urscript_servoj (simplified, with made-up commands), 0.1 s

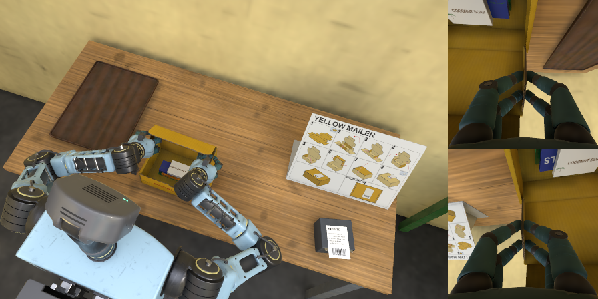R joints 40 35 -55 135 11 -103 -22, 475 -115 991, 75 -5 -66, 9 100 2, 0, tips 19 -7 131, 19 6 130, -19 8 130, -19 -6 130. L joints 38 33 -54 134 8 -103 -25, 477 109 991, 75 4 -66, -7 100 -2, 0, tips 19 8 130, 19 -5 130, -19 -7 130, -19 7 130. Torso joints 699. Base. Camera -51 -244 2085, 47 8 -88, 36 -93 10
right: servoj([0.6974, 0.6102, -0.9630, 2.3533, 0.1843, -1.7988, -0.3925])
right: rq_move(255)
right: set_thumb([0.019, -0.007, 0.131])
right: set_index([0.019, 0.006, 0.130])
right: set_middle([-0.019, 0.008, 0.130])
right: set_ring([-0.019, -0.006, 0.130])
left: servoj([0.6622, 0.5703, -0.9393, 2.3397, 0.1437, -1.7964, -0.4396])
left: rq_move(255)
left: set_thumb([0.019, 0.008, 0.130])
left: set_index([0.019, -0.005, 0.130])
left: set_middle([-0.019, -0.007, 0.130])
left: set_ring([-0.019, 0.007, 0.130])
set_torso([0.699])
set_base([0.000, 0.000, 0.0000])

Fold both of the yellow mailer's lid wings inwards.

right: servoj([0.5740, 0.6819, -1.2496, 2.4071, -0.3619, -1.6923, -0.1746])
right: set_thumb([0.019, 0.009, 0.123])
right: set_index([0.019, -0.014, 0.119])
right: set_middle([-0.019, -0.010, 0.120])
right: set_ring([-0.019, 0.014, 0.120])
left: servoj([0.5240, 0.6682, -1.2115, 2.4019, -0.3886, -1.6494, -0.2077])
left: set_thumb([0.019, -0.006, 0.123])
left: set_index([0.019, 0.013, 0.120])
left: set_middle([-0.019, 0.012, 0.120])
left: set_ring([-0.019, -0.013, 0.119])
set_base([0.000, 0.000, 0.0002])
